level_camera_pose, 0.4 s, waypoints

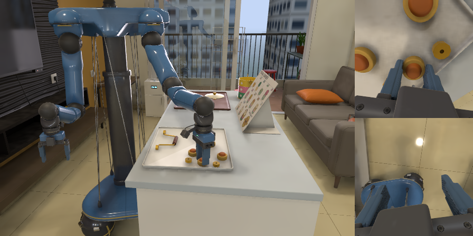R -560 573 1075, 1 100 -5, -99 0 -17, 94. L 97 513 942, 0 100 0, 39 0 -92, 38. Base. Camera 1361, 0 34 94, 100 1 0
R360643519501600495401500483094 L524628485500600500539500408038 B500500500

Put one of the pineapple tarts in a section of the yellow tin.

L524628485500600500547500412035
